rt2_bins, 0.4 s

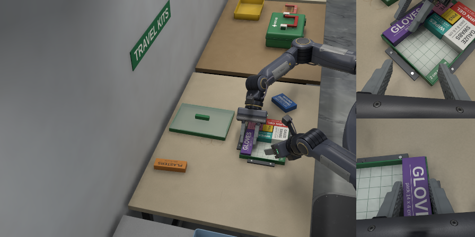R 531 112 36, 1 73 -69, 100 -2 -1, 38. L 421 201 101, 46 -54 -71, -76 -65 0, 65. Base. Camera 398 1289 1117, 25 -73 -63, -96 -28 -6

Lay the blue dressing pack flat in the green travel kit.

0 128 128 128 128 128 128 133 128 128 128 128 128 128 103 128 128 128
